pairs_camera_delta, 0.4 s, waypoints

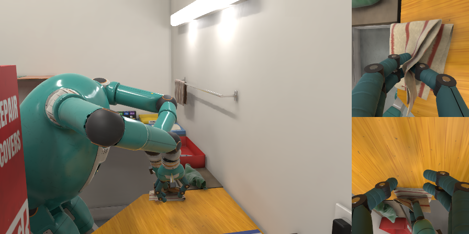R -14 279 1200, 2 84 55, -99 10 -12, 40, tips 0 -29 146, 12 28 147, -12 28 146. L -39 286 1384, 19 77 61, 20 58 -79, 0, tips 0 5 147, 12 -7 148, -12 -5 147. Base. Camera 1276, 0 -98 -18

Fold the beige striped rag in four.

R: position x=+0 y=+0 z=+0 grip=+1 thumb thumb_x=+0 thumb_y=+0 thumb_z=+0 index index_x=+0 index_y=+0 index_z=+0 middle middle_x=+0 middle_y=+0 middle_z=+0 | L: position x=+2 y=+11 z=-8 rotation rx=+5.5 ry=+0.1 rz=+1.2 thumb thumb_x=+0 thumb_y=-21 thumb_z=-12 index index_x=+0 index_y=+17 index_z=-9 middle middle_x=+0 middle_y=+16 middle_z=-8 | base forward=+0 left=+0 turn_left=+0.0
